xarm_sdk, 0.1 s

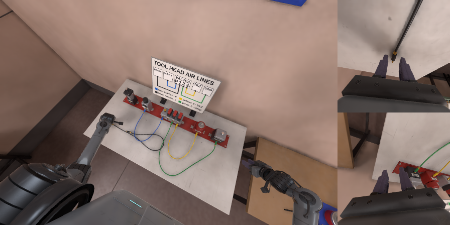R 425 -428 164, 35 22 -91, -53 85 0, 32. L 279 604 32, -3 41 -91, -100 -8 0, 32. Base. Camera 214 25 948, 37 17 -91, 42 -91 0
right.set_servo_cartesian([425.0, -427.6, 164.2, 179.9, 24.0, -148.3])
right.set_gripper_position(286)
left.set_servo_cartesian([279.5, 604.0, 32.0, 179.9, 24.0, -85.4])
left.set_gripper_position(292)
base.move(0.0, 0.0, 0.0)

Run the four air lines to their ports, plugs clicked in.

right.set_servo_cartesian([424.9, -427.6, 164.2, 179.9, 24.0, -148.3])
left.set_servo_cartesian([279.0, 604.9, 19.0, 180.1, 23.8, -85.6])
